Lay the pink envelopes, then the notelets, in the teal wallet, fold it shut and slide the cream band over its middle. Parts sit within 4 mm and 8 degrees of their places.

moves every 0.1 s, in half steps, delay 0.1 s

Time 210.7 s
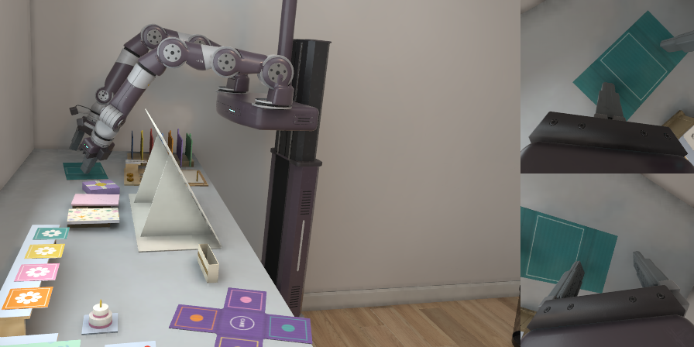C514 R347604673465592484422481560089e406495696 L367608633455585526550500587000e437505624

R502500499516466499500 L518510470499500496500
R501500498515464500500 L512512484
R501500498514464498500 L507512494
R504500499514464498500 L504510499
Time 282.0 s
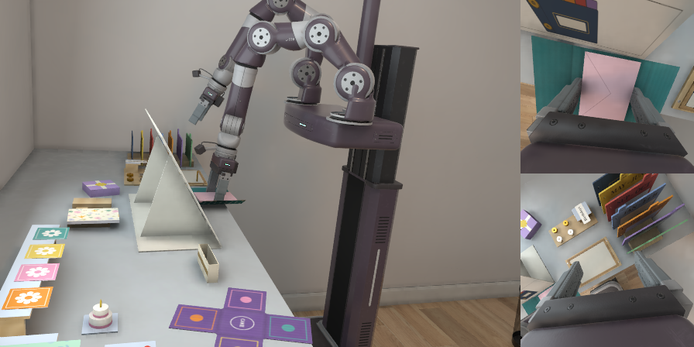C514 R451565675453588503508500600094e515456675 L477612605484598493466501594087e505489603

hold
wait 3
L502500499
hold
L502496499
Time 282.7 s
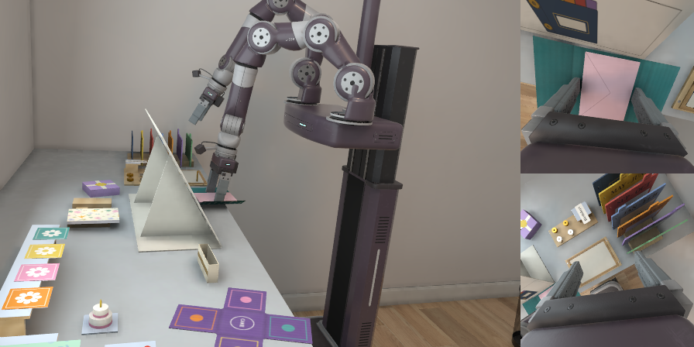C514 R450565675453588503508500600094e515456675 L477612605484598492466502594094e506489604

L502492499
L501476498
R504498499 L501460496501498502500
L505440490499494504500
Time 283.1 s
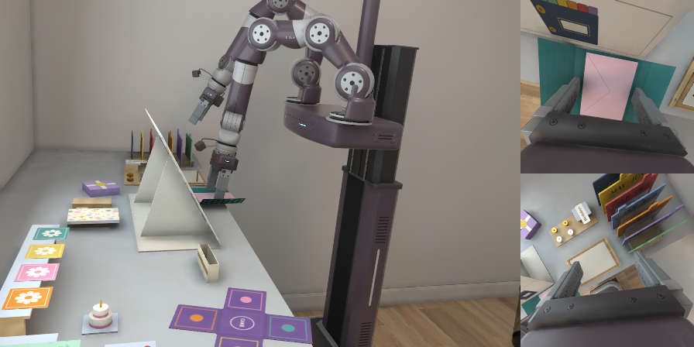C514 R450565676453588503508500600094e515456675 L477609605484598492466502594094e506486604

L506422484496488507500
L507410479494484508500
L507404473494482508500
L507402465493482510500
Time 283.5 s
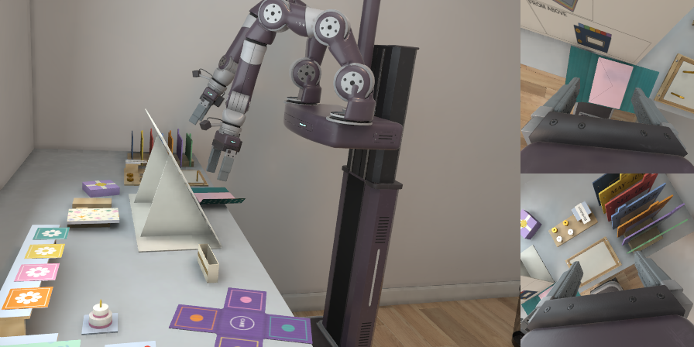C514 R451565676453588503508500600094e516456675 L478591602479597488457502590094e512472602

L506406457493482510500
L505410446494482508500
L505414438494484508500
L506418434492484509500
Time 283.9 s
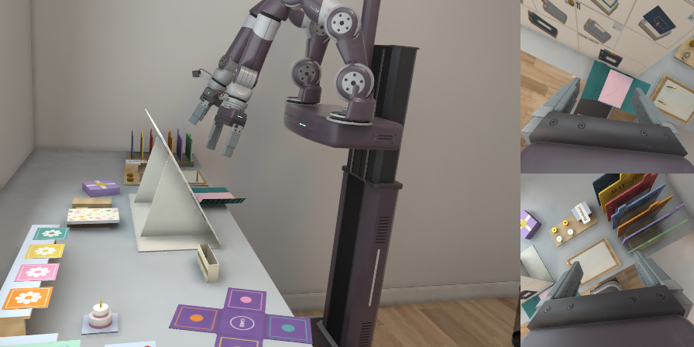C514 R451565676453588503508500600094e515456675 L479571592474595481446502584094e522456597

L507418431492482509500
L507416429492482509500
L505416430494484508500
L505416432494484508500
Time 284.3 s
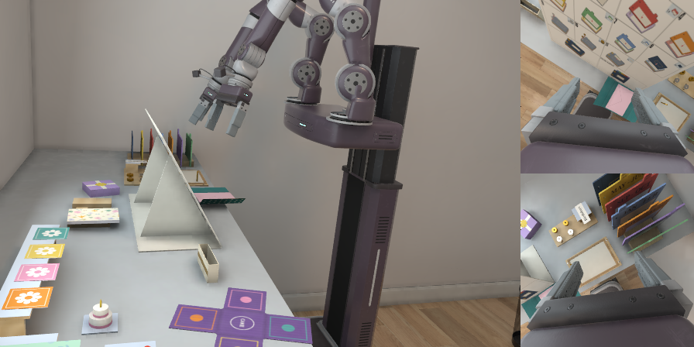C514 R451565675453588503508500600094e515456675 L479554578470592473436502577094e534445589

L506418434492484509500
L505426438492484509500
L506436448493486506500
L505456465497490503500
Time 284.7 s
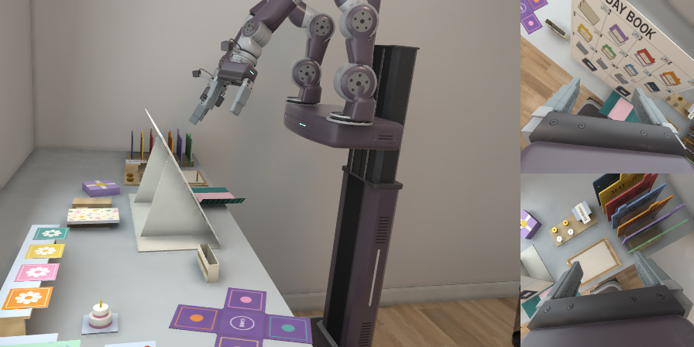C514 R451565675453588503508500600094e516456675 L480537564468588466428500569094e547438585

L501478481499496502500
L500492492
L501496498
hold
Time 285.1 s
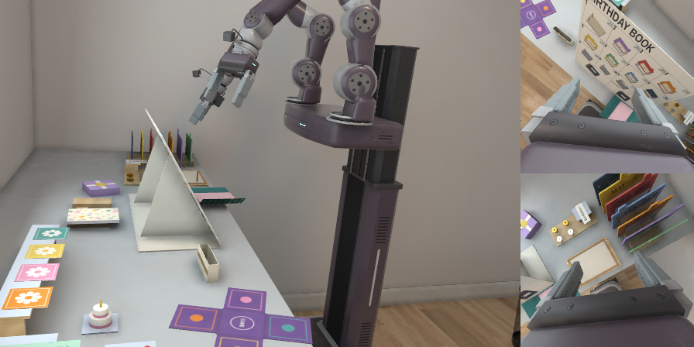C514 R451565675453588504508500600094e516456675 L480533561467588465426500567094e551436584

hold
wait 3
R505500494
R506504486500498500500
R515514465500494500500
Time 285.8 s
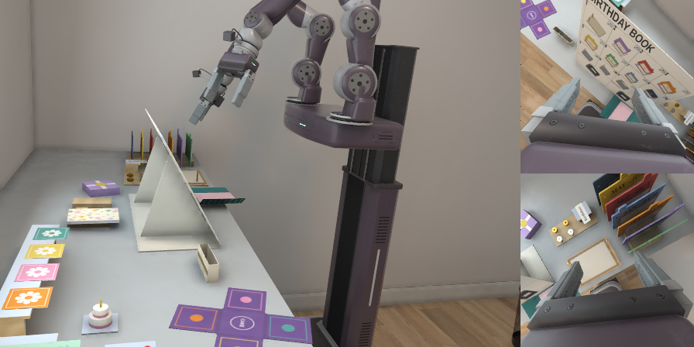C514 R451565675453588504508500600094e516456675 L480533561467588464426500567094e551436584

R523522441499490498500
R528528423499488498500
R533536411499486498500
R534538409499484498500
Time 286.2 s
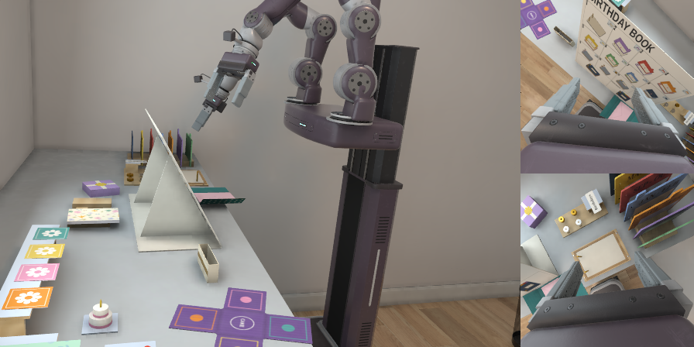C514 R455569664454589501501500600094e516459670 L480533561467588464426500567094e551436584

R534536407499482498500e497526459
R534536409498484499500e493526454
R535538411498484499500e497530455 Le502500499
R534538415498484499500
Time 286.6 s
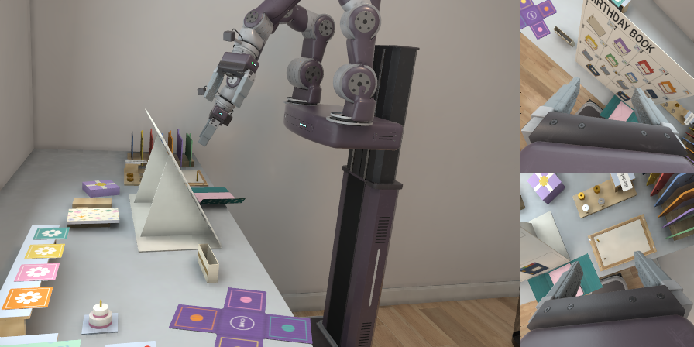C514 R462578644455589496490499599094e515464661 L480533561467588464426500567094e551437584

R530538423498486499500
R528540430498488499500
R525542436498488499500
R522542440499488498500
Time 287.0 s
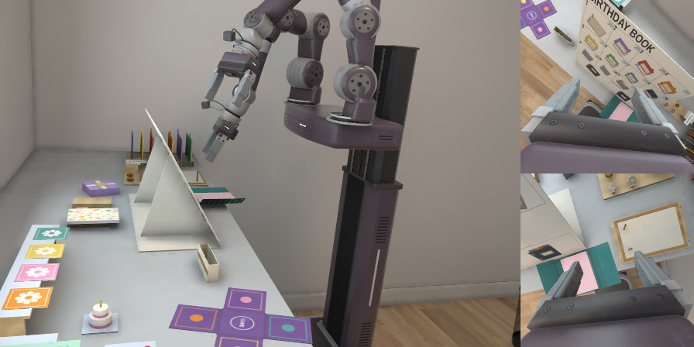C514 R467585630456589492481499598094e514472651 L480533561467588464426500567094e551437584

R523540441499488498500
R523542441498488499500
R523542443498490501500
R521536448498492501500
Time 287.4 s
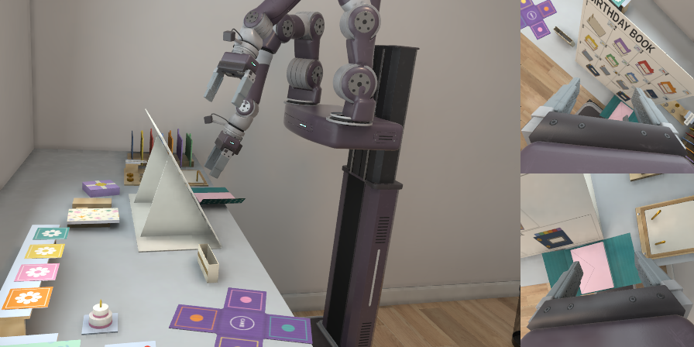C514 R472596615458590488472499596094e514480642 L480533561467588464426500567094e551437584

R518528455498492499500
R513518471498494499500
R506510486
R503502495500498500500
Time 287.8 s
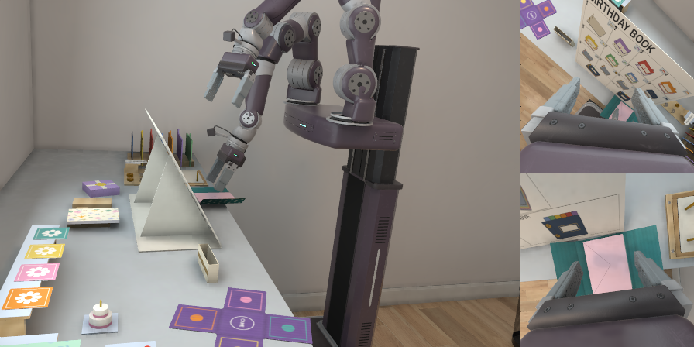C514 R476603606459590486467500594094e515487635 L480533560467588464426500567094e551437584

hold
hold
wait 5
R501500502
R499500504
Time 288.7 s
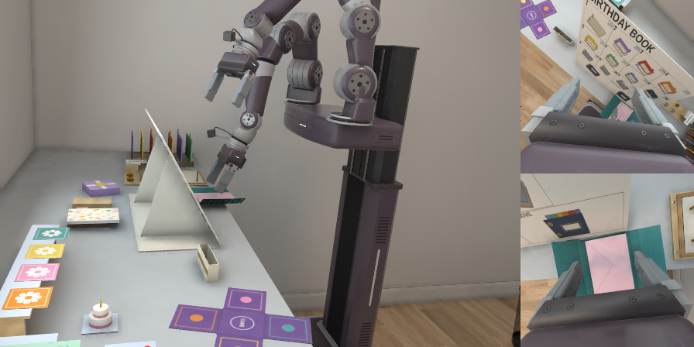C514 R476603605459590485466500594094e515487635 L480533561467588464426500567094e551437584

hold
hold
hold
R501508502
R499520502
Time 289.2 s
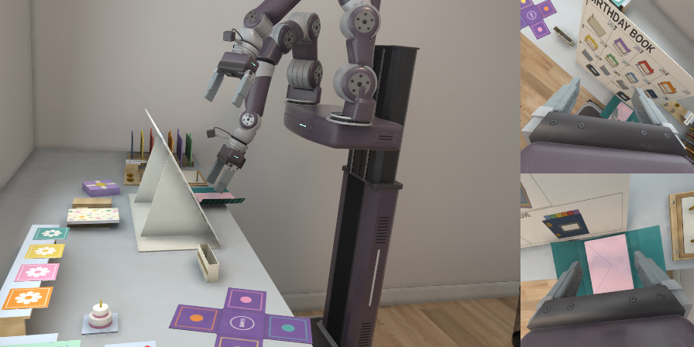C514 R476603605459590485466500594094e515488635 L480533561467588464426500567094e551437584

R497526503
R497526503500498500500
R499520502
R502512501
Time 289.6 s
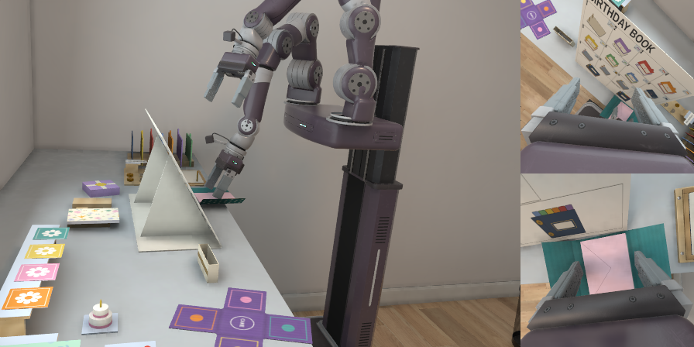C514 R475609606459590485466500594094e514493635 L480533561467588464426500567094e551437584

R503504503
R502504506
R500504508
hold
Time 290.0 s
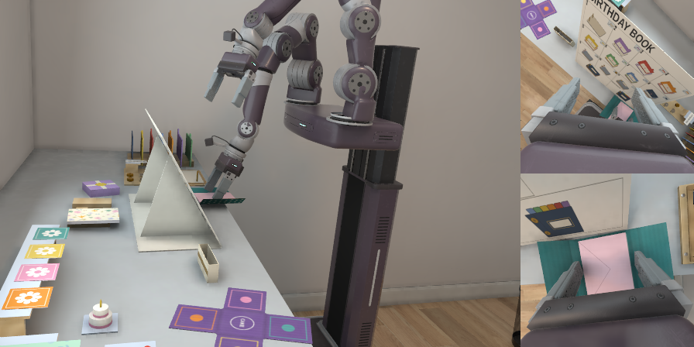C514 R475610606459590484465501594094e514494636 L480533561467588464426500567094e551436584

R500504508
R500502508
R500500508
R502494506
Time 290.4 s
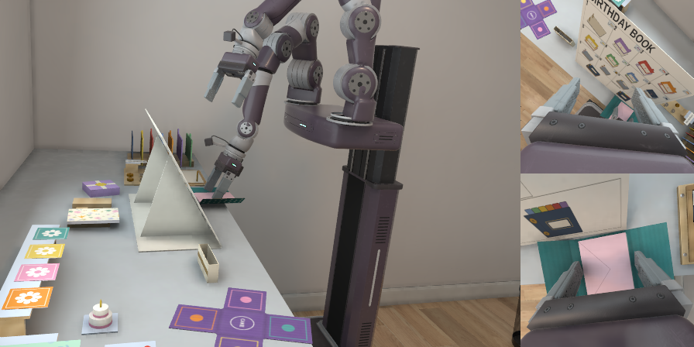C514 R475610606459590484465501594094e514494636 L480533560467588464426500567094e551437584

R502482501
R502470499
R502468499
R504474499
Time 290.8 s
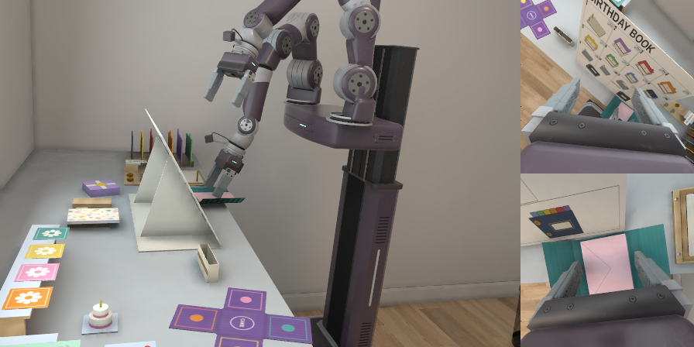C514 R475607607459590485465500594094e514491636 L480533561467588464426500567094e551437584

R502484499
hold
hold
hold
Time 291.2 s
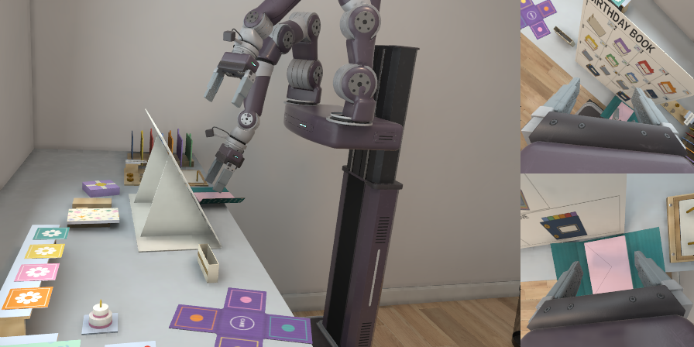C514 R475603606459590485465500594094e514488636 L480533561467588464426500567094e551437584

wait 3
R502502501501500496500
R502510499502500491500
R502520499504500486500
R500526500505500482500
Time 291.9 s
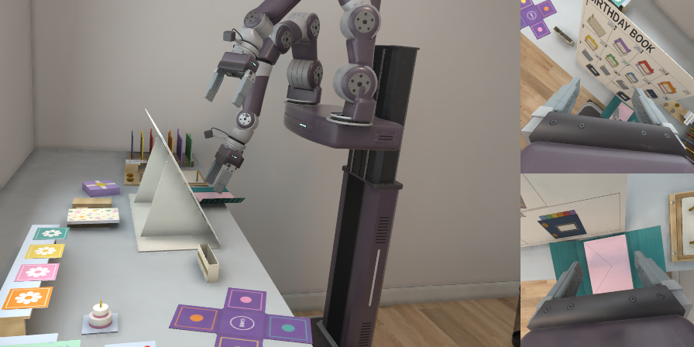C514 R475604606462591486465500594094e513488635 L480533561467588464426500567094e551437584

R501526502504500486500
R501520502502500493500
R502512501
R502506501
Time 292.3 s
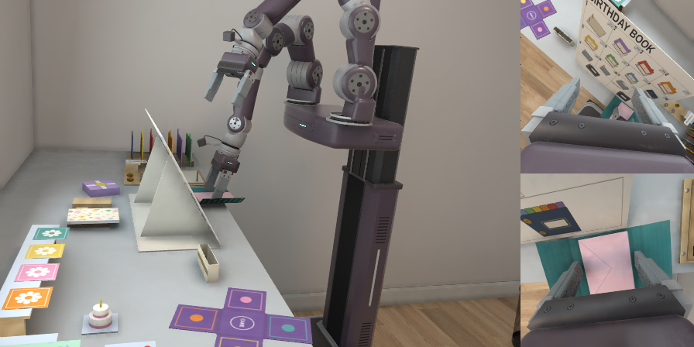C514 R475610606471595489465500594094e506490631 L480533560467588464426500567094e551437584

hold
hold
hold
R502498499500500500496
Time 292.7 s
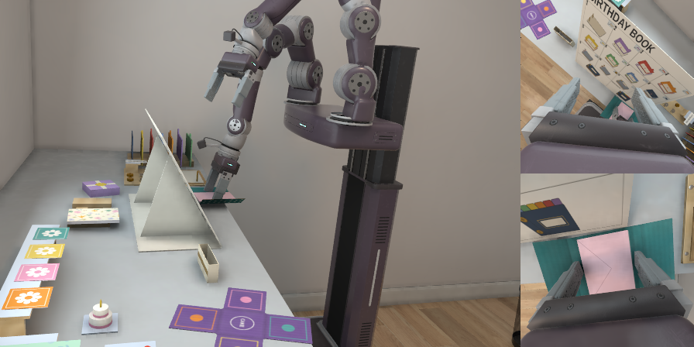C514 R475611606471595489465500594094e506491631 L480533561467588464426500567094e551437584

R502498501
R502498501500500500496
R501498502
R501498502500500500496
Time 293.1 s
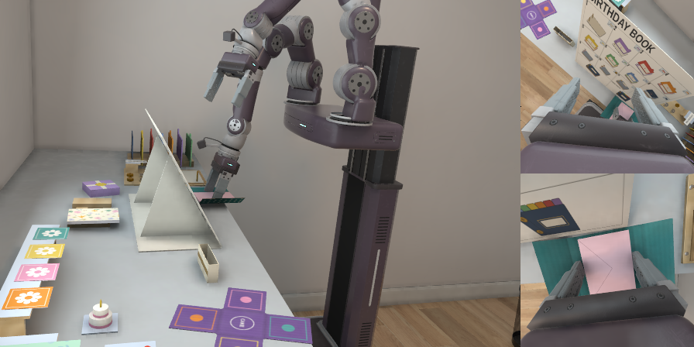C514 R475611606471595489465500594087e506491631 L480533560467588464426500567094e551437584

hold
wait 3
R502496501
R501494502
R501494504
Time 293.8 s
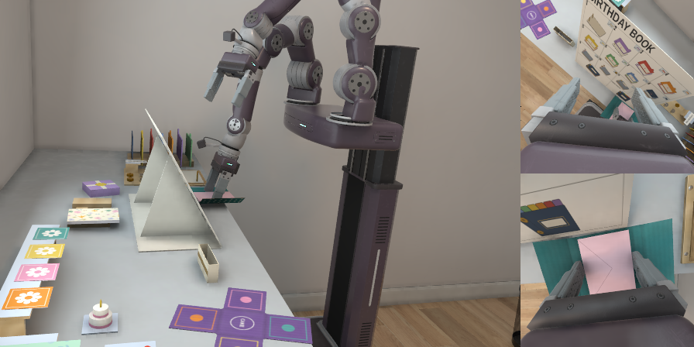C514 R475611606471595489465500594087e506491631 L480533560467588464426500567094e551437584

R502496506
hold
R501498502
hold
R501498502
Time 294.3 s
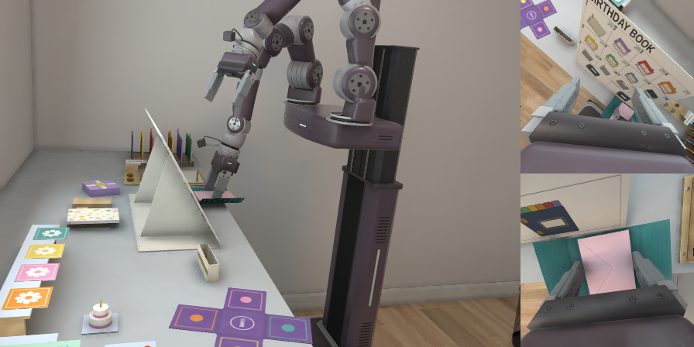C514 R475610607472595489466500594087e506490631 L480533560467588464426500567094e551437584

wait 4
R502500501
hold
R502502499
hold
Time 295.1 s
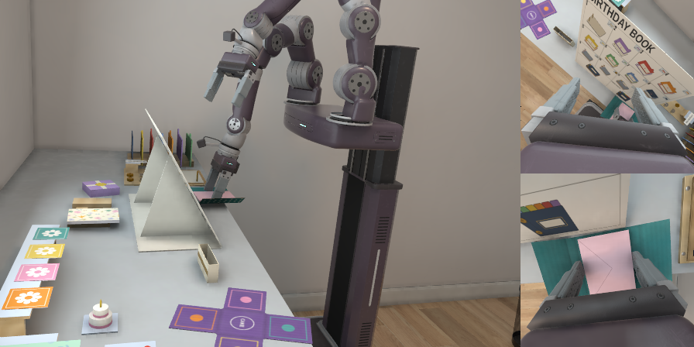C514 R475611607472595489465500594087e506491631 L480533561467588464426500567094e551437584

hold
R501498502
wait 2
R502498501501500502510
hold
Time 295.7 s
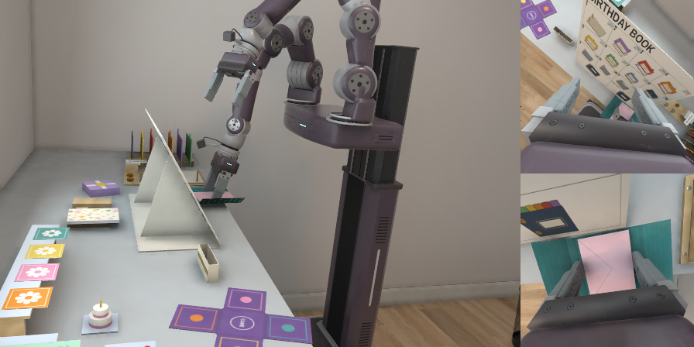C514 R475611607472595489465500594087e506491631 L480533561467588464426500567094e551437584

hold
hold
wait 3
R501494502
R501490502
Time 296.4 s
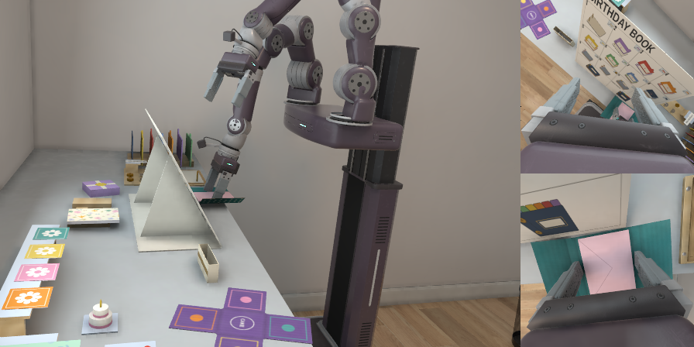C514 R475611607471595490465500594094e506491631 L480533561467588464426500567094e551437584

R501478502
R500466506
R495456520500504500500
R486450537499508502500
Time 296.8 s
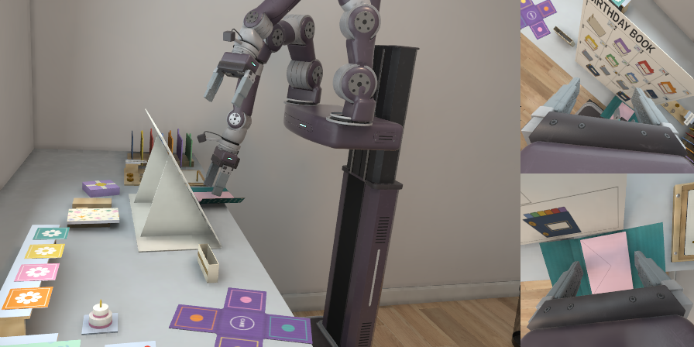C514 R474605608471595489466500594094e506487632 L480533560467588464426500567094e551437584

R477446559499510504500
R471446573500512506500
R467446582500516506500
R466446585502516506500
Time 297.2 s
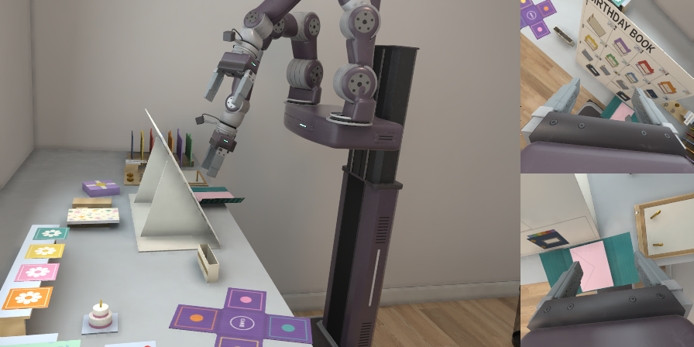C514 R469594620467594491474500596094e507477641 L480533561467588465426500567094e551437584

R468446584502516506500
R469448586502516506500
R470452592500516506500
R473454593500516508500
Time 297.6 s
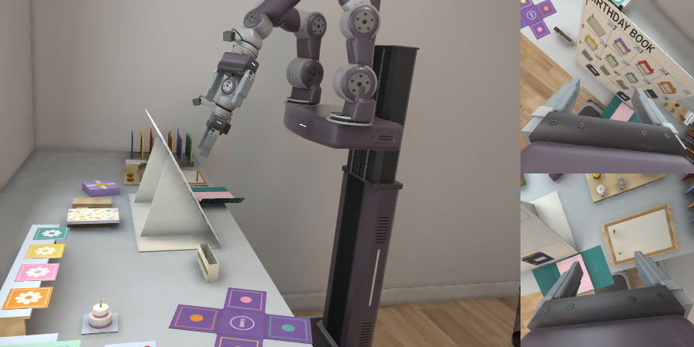C514 R462583638462592494485500599094e508467654 L480533561467588465426500567094e551437584

R475456593502516508500
R475456595502518508500
R473456595502518506500
R475456593502516506500
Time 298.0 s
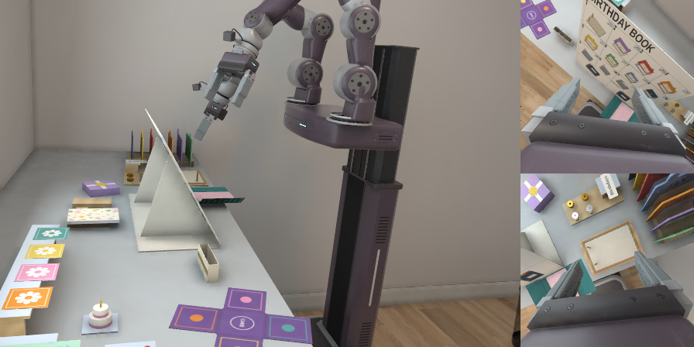C514 R456573658457590498497500600094e513461666 L480533561467588464426500567094e551437584

R478460583502516506500
R481466570502514506500
R489478547501508504500
R495488524501504502500
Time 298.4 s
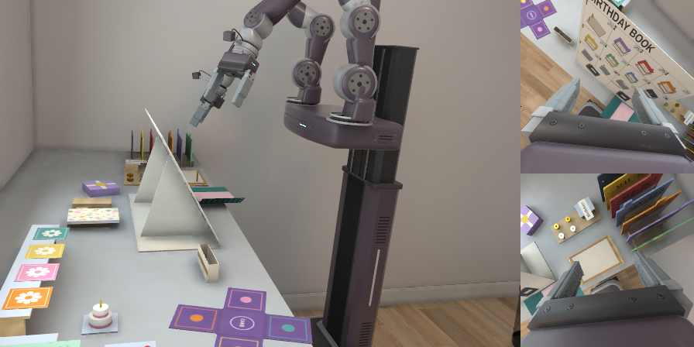C514 R451565674454589503507501600094e515456674 L480533561467588464426500567094e551437584

R498494509
R501498502
hold
hold
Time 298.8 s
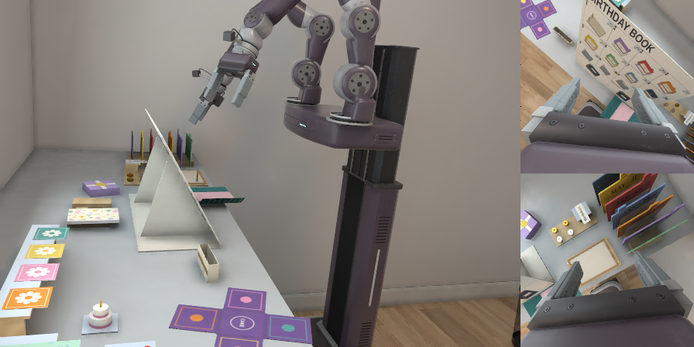C514 R450565676453588503508500600094e516456675 L480533561467588464426500567094e551437584

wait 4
R501498498
hold
hold
hold
B501502498
B505508493
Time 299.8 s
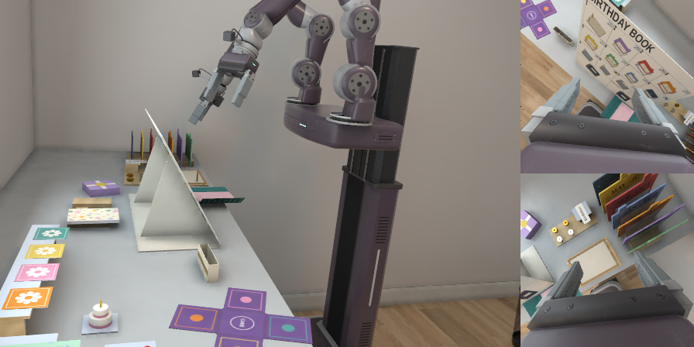C514 R450565675453588503508500600094e515456675 L480533561467588464426500567094e551437584

B511516485
B516525476
R500500492 B521533468
B526540462
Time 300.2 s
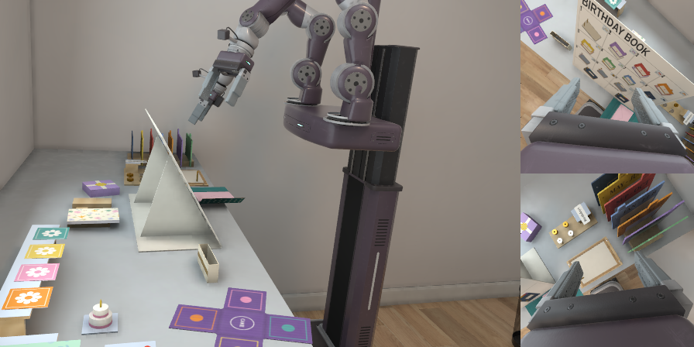C514 R451565674453588505512501599094e515456670 L475533558466587465429500570094e546436577

B531546457
R498498499 B534550452
B537553449
B538555447
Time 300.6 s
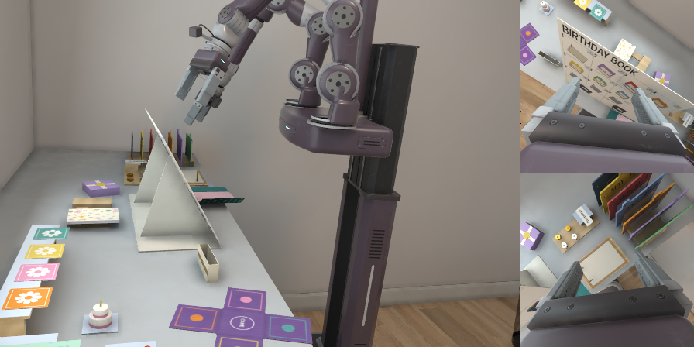C514 R449564667454588511525501597094e513456655 L459533549462587470438500579094e532437559

B539556446
B538555446
B537553448
B534550452
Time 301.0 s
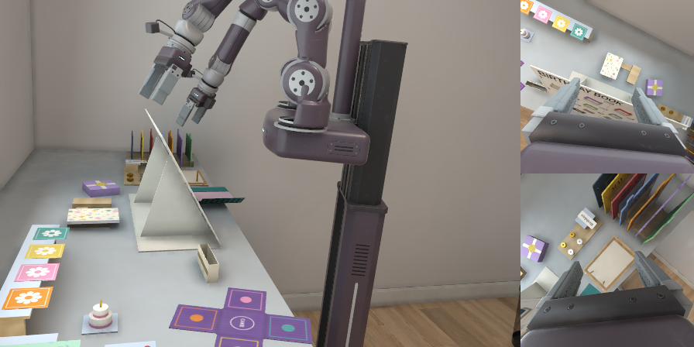C514 R445564658457588518540500592094e506456637 L436533540458588477452500588094e510437539

B531546456
B527540461
B522533468
B516525476
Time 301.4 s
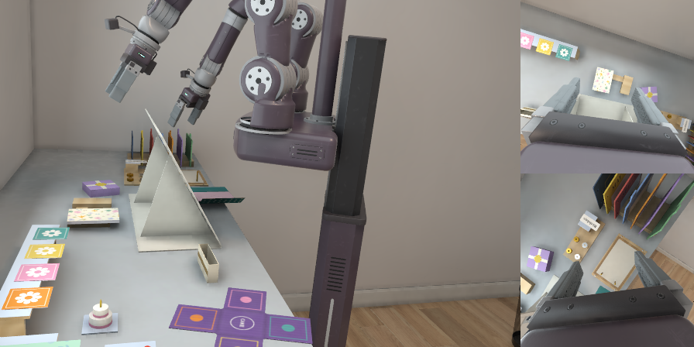C514 R441565652460588524552500585094e499456622 L415533536455588483464500593094e489437525

B511518483
B506509491
hold
hold
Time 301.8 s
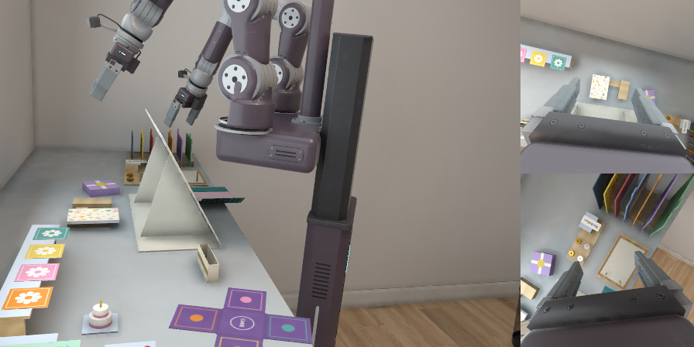C514 R440565650461588526557500582094e496456617 L407533535454588486470500595094e481436520

hold
hold
hold
hold
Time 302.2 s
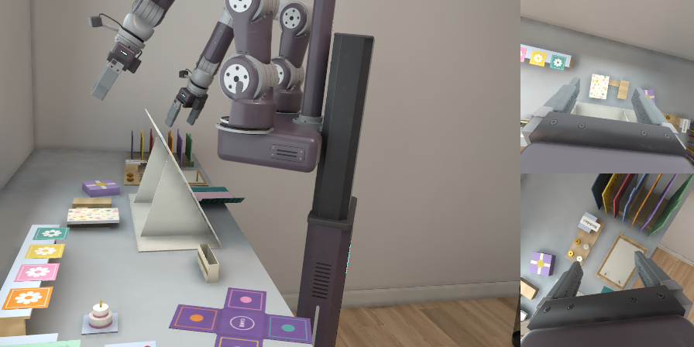C514 R440565650461588526557501582094e496456617 L408533536454588485470500595094e480437521

hold
hold
L502504499
L501516498501500496500
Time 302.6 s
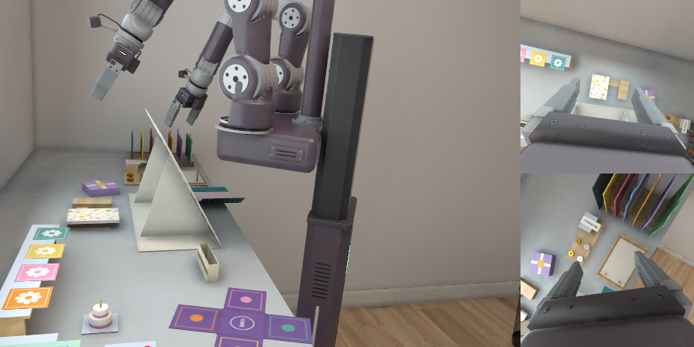C514 R440565650461588526557500582094e496456617 L408533536454588486470500595094e480437521

L500540492504500491500
L499562490506500486500
L499582488505500482500
L499594488507498479500
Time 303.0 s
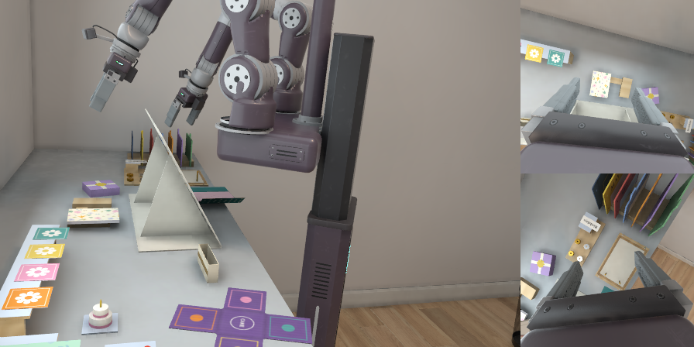C514 R440565650461588526557500582094e496456617 L408542535460591487469500595094e474439522

L499598488507498479500
L499596488505500482500
L500590492505500488500
L501586496505500494500
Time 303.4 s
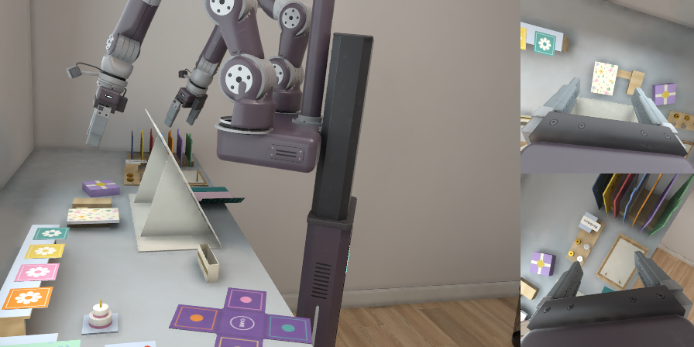C514 R440565650461588526557500582094e496456617 L407563532475596491468501595094e456448526

L501582498501500498500
L504580499
L504580501
L502578501
